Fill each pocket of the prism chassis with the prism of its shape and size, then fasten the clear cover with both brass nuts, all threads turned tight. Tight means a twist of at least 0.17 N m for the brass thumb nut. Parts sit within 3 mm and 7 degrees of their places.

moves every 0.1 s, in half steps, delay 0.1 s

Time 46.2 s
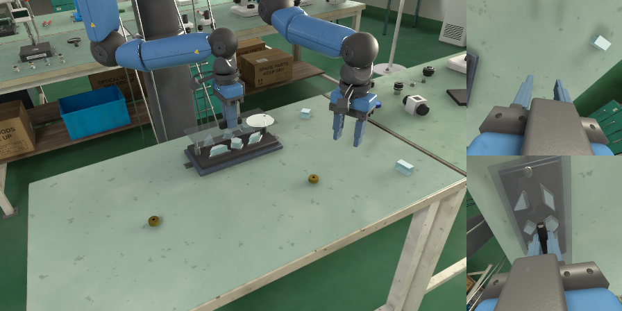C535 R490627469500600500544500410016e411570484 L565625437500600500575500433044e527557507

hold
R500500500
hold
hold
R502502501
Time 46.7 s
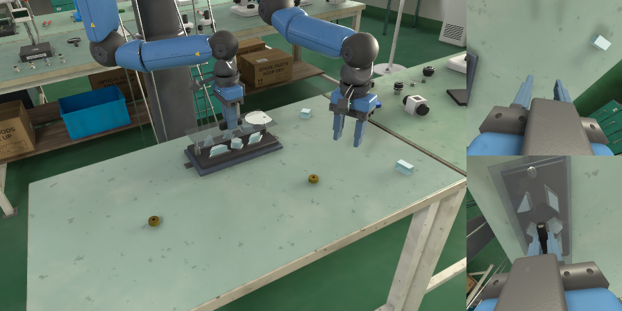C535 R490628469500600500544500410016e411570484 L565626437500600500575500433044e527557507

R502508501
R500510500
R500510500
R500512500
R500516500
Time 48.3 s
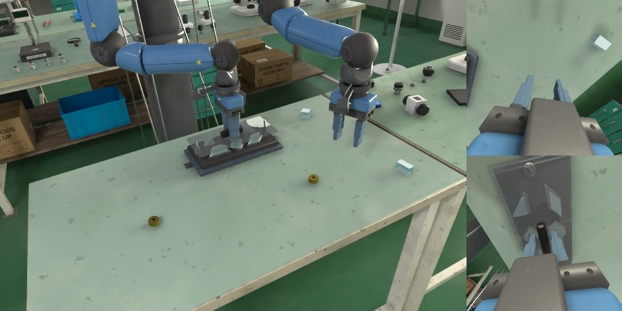C535 R490635470500600500544500410035e412570484 L565626437500600500575500433044e527557507

R500498500
hold
hold
R500482500 L485508493500500500503
R497464497500498500500 L469520486
R484458477500490500500 L447534476
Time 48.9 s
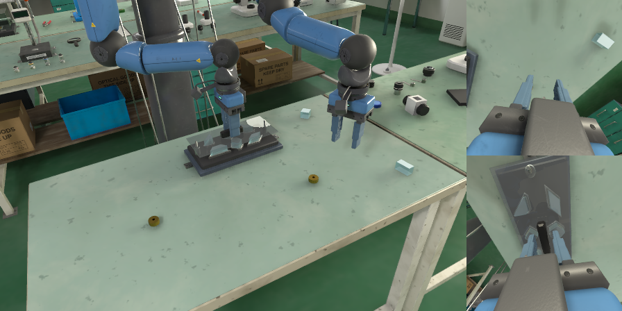C535 R490631469500600500544500410035e411570484 L561628436500600500575500433044e526557506

R468462453500482500500 L429544468
R452478430500474500500 L427546467
R442494415500466500500 L436540471
R440500409499464502500 L454528481
R440500409497464501500 L472516490
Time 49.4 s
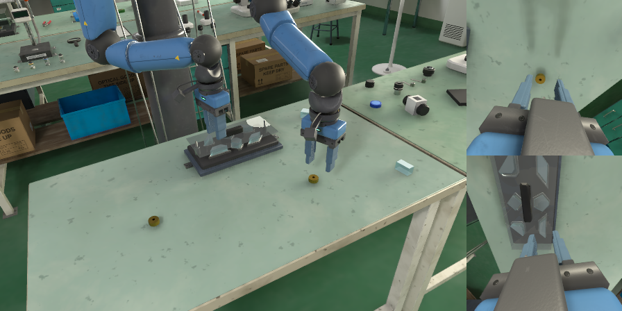C535 R477625450500600501566500425035e407569489 L544639428500600500575500433047e520554500

R442500410497462501500 L489506495
R440500409497462501500
R441500408499464502500 L500500500
R439500407499464502500
R439502407497462501500
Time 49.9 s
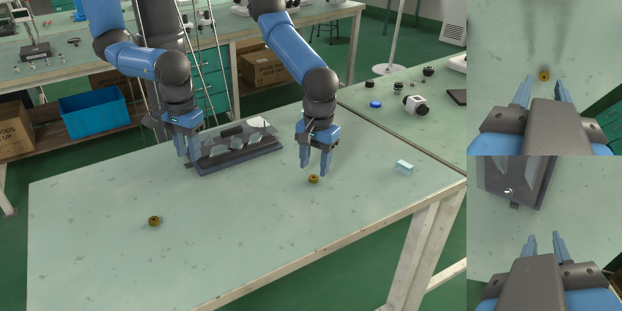C535 R460625425500600501588500452035e413570489 L543640428500600500575500433047e520554499

R441500408497464501500
R446500419499468502500
R454500431499472502500
R467500450497480501500
R481500469498488499500
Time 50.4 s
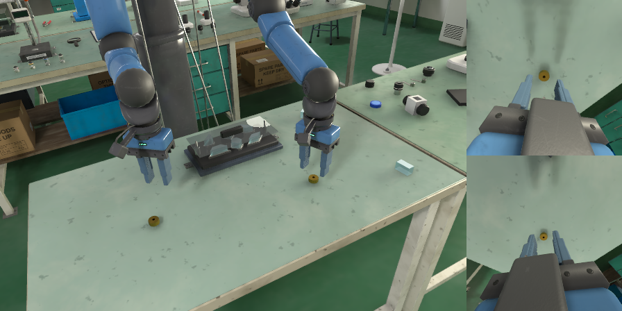C535 R447626405500600500598500478035e419570480 L543640428500600500575500433047e520554499

R491500485500494500500
hold
hold
hold
hold
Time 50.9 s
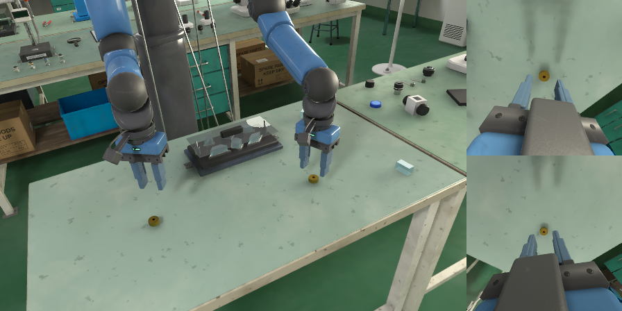C535 R446626403500600500598500480035e420570479 L543640428500600500575500433047e520554499

L500514500
L500528500
L500532500
L500530500498498499500
L500524500
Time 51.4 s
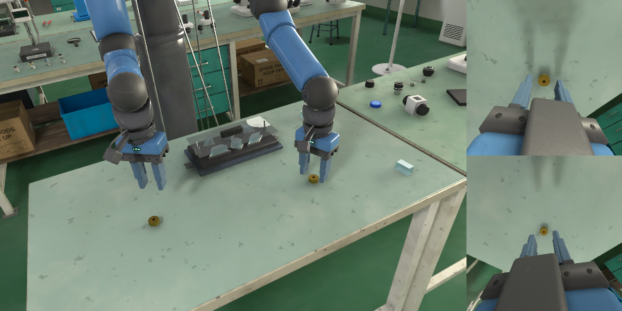C535 R446626403500600500598500480035e419570479 L543646428500600500575500434047e521551496

L500514500500500500460
L500506500500500500460
L500504500500500500460
hold
L500498500500500500460
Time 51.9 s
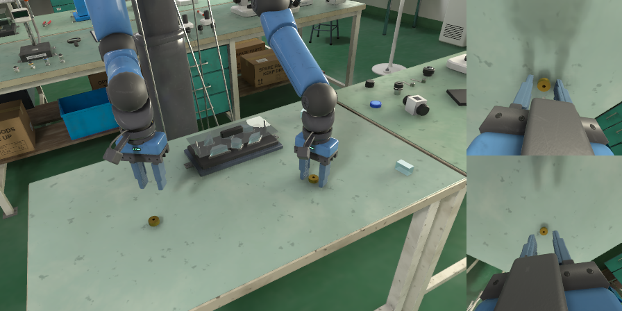C535 R446626403500600500598500480035e419570479 L543649428500600500575500434030e522549493

L499498502500500500470
hold
hold
L500500500
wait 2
R497514492500498500512 L500482500500498500500
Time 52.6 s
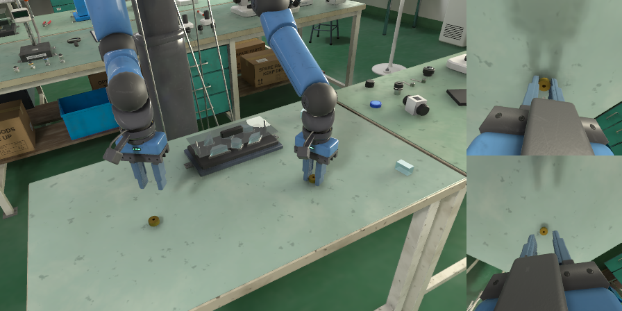C535 R446626403500600500598500480035e419570479 L543649428500600500575500434024e522549493

R493532486 L499460502500496500500
R491542481500498500500 L495444511500490500500
R488548477498496499500 L489430519500482500500
R487544479 L480428535500478500500
R491532485499498502500 L469436560502474501500
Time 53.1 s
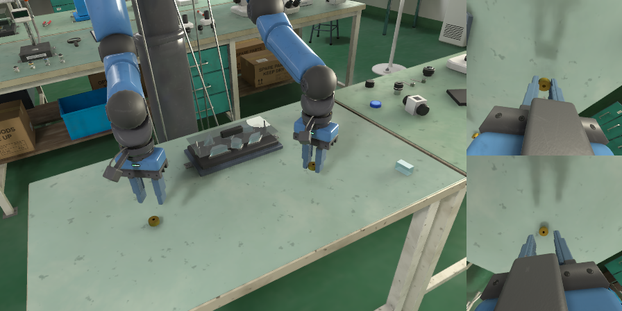C535 R444636399500600500599500483047e421570474 L541635430500600499581499442024e517559507

R495520491499498502500 L459452582502470501500
L452470592502470501500
R500500500 L450486598502470501500
L449496600502470501500
L449500600502472501500
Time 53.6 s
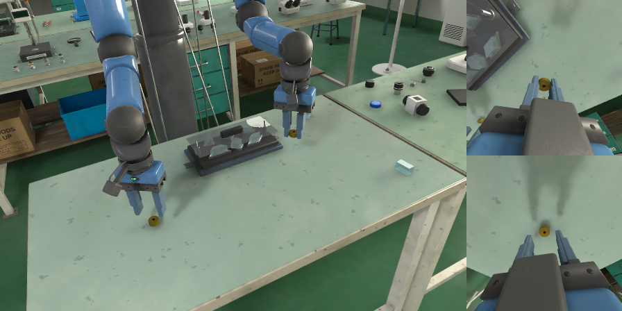C535 R443640397500600500599500484047e421569473 L529625454500600499594500466024e508569534

L449502600500472500500
L451502594500472500500
L457504581502474501500
L468508562502480501500
L483516534500488500500
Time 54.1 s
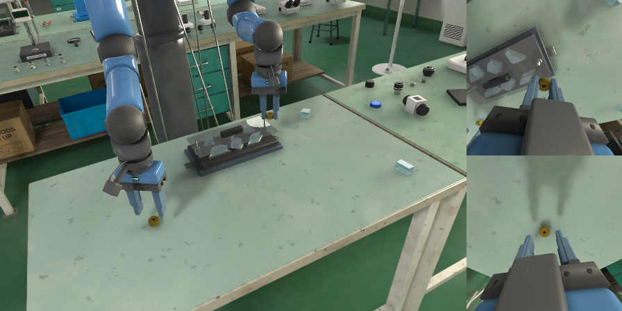C535 R443640397500600500599500484047e421569473 L517626479500600500600500491024e502569559

L492518512500494500500
L498510504
L500502500
hold
hold
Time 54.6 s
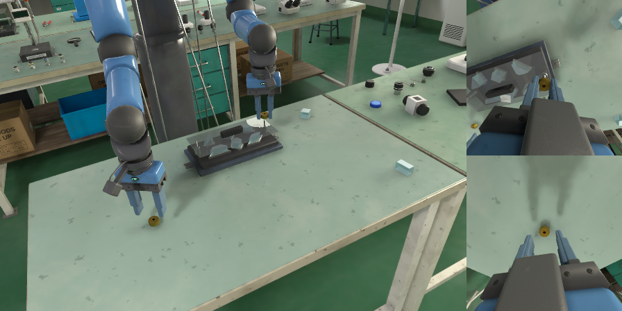C535 R443640397500600500599500484047e421569473 L515629481500600500600500495024e502569561

R500514500 L499502502
R500528500 L500506500
R500532500 L500508500
R498530499 L500508500
R498524499 L500510500
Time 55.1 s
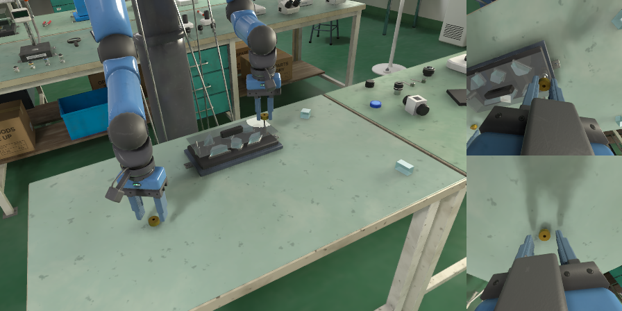C535 R443646397500600500599500484047e421569472 L515630482500600500600500495024e502569561

R500516500500500500460 L500510500
R502508501500500500460 L500510500
R499502502500500500460 L500512500
R500500500
R500500500500500500460
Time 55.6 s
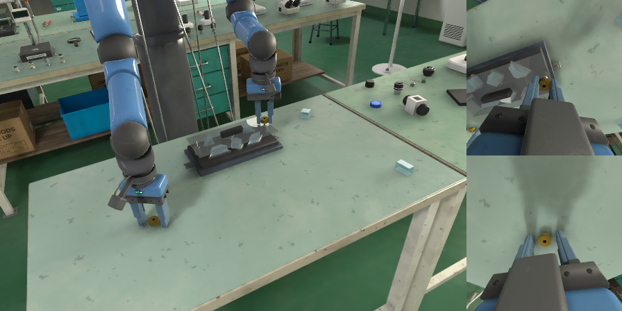C535 R443649397500600500599500484034e422569471 L515633482500600500600500495024e502569560

hold
hold
hold
hold
R500482500500498500500
R501460503500492500500
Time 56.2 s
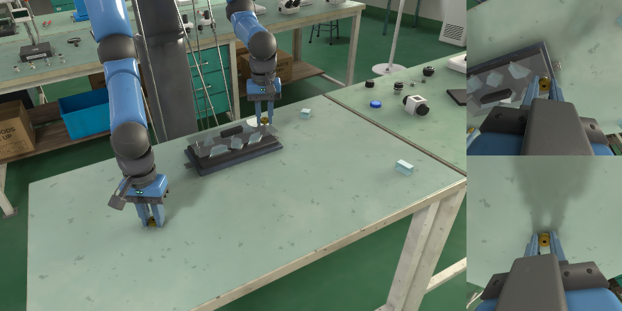C535 R443648397500600500599500484024e422569471 L515633482500600500600500495024e502569560

R505436513500480500500
R509418528500470500500
R517422549500464500500
R525440571503462499500
R531460588503464499500
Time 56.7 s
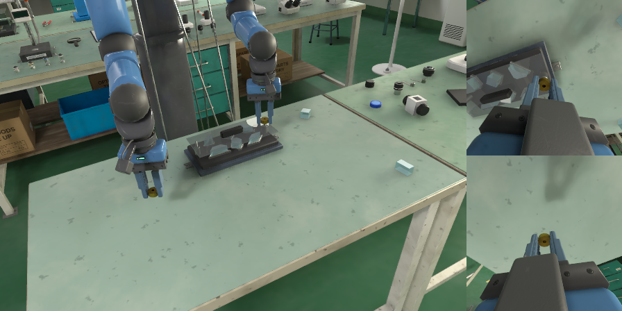C535 R447629407500600499599500512024e418570482 L515633482500600500600500495024e502569560

R536478600502466501500
R538490605500466500500
R537498604501464498500
R535502597503462499500
R533502592503462499500
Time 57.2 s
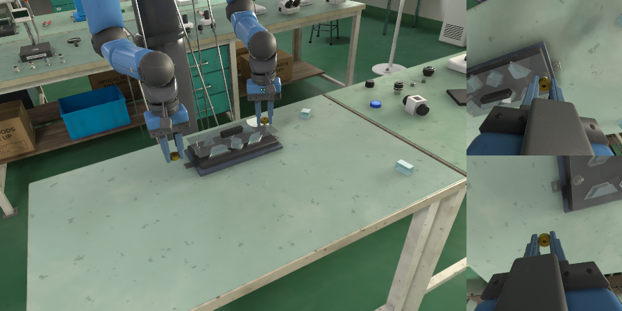C535 R456625435500600499590501545024e407568497 L515633482500600500600500495024e502569560

R530502584501462498500
R527502578500462500500
R525502571502466501500
R521506560503470499500
R515514540503478499500
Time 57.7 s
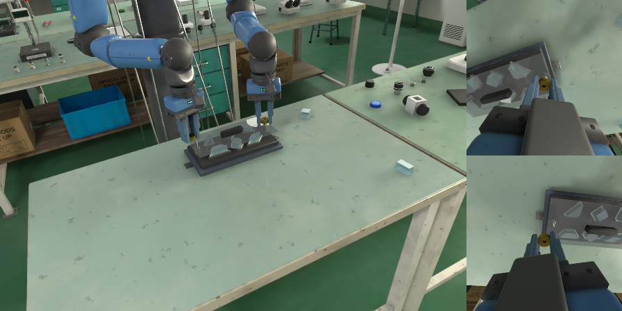C535 R464626455500600500570501571024e396566497 L515633482500600500600500495024e502569560

R508520521501488498500
R503514508
R499504502500498500500
hold
R501500498
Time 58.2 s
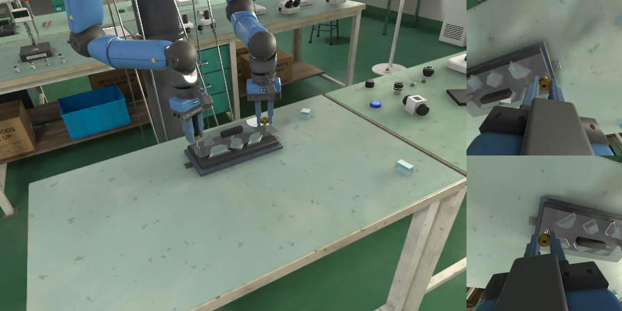C535 R465629457500600500566500575024e394566496 L515633482500600500600500495024e502569560

hold
R500502500
R500506500
R501508498
R501508498
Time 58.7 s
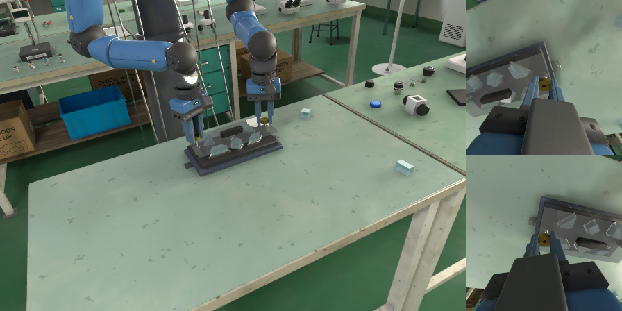C535 R465630457500600500566500575024e395566496 L515633482500600500600500495024e502569560

R500510500
R500512500
R500512500
R500512500
hold
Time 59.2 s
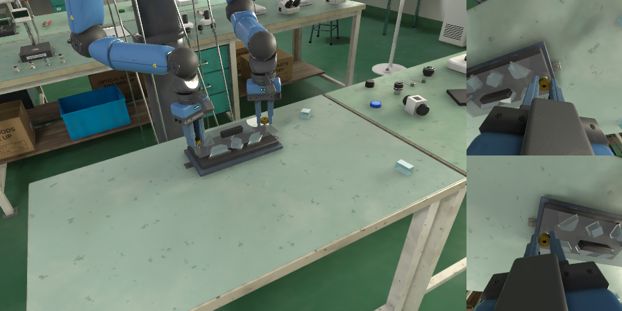C535 R465633457500600500566500575024e395566496 L515633482500600500600500495024e502569560

hold
R500502500500534500500 L500500500500534500500
R500502500500570500500 L500500500500570500500
R500500500500590500500 L500500500500590500500
R500500500500602500500 L498500499500600500500
